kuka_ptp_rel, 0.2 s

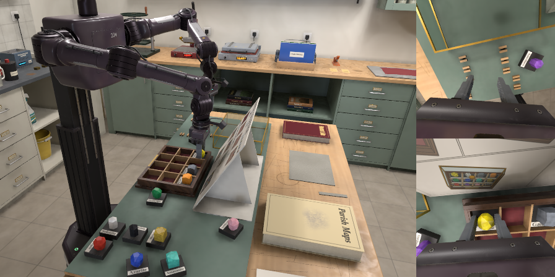R joints 88 0 -115 57 -68 12 139, 558 -9 54, -1 0 -100, 17 -99 0, 37. L joints 110 56 -126 107 -68 5 -50, 451 290 122, 0 0 -100, -15 -99 0, 50. Torso joints 818. Base. Camera 1021 -993 673, -36 82 -45, 91 41 2

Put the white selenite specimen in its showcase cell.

R: PTP_REL {A1 0.67, A2 0.34, A3 0.46, A4 0.62, A5 -0.62, A6 0.11, A7 0.08}
R: GRIP(45.8)
L: PTP_REL {A1 0.01, A2 0.02, A3 0.00, A4 0.05, A5 0.00, A6 -0.03, A7 0.03}
